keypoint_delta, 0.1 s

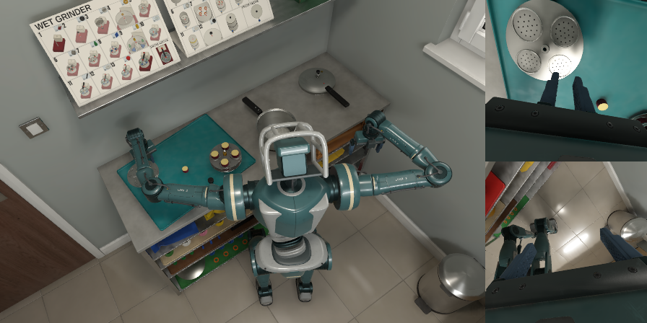R 447 1304 921, 0 100 0, 100 0 7, 110. L -560 1406 977, 1 100 0, 81 0 58, 25. Base. Camera 1498, -6 82 56, 100 7 0

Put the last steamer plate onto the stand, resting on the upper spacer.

R500500500 L460530494498500499497500501
